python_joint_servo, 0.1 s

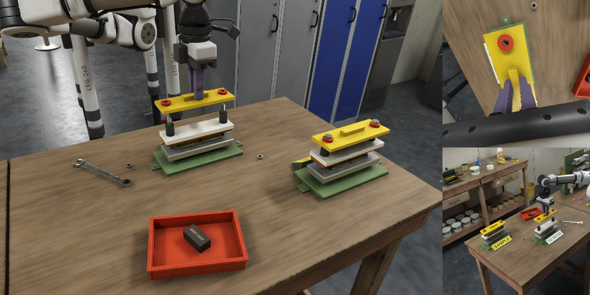R joints 60 106 -72 121 -67 97 -24, 621 30 1036, 0 -1 -100, 100 0 0, 14. Torso joints 613. Base. Camera 1266 -254 1343, -74 40 -55, 47 88 1
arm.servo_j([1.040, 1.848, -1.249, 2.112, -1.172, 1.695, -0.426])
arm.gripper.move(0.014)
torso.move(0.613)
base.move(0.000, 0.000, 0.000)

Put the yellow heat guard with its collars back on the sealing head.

arm.servo_j([1.034, 1.835, -1.270, 2.133, -1.191, 1.676, -0.410])
arm.gripper.move(0.009)
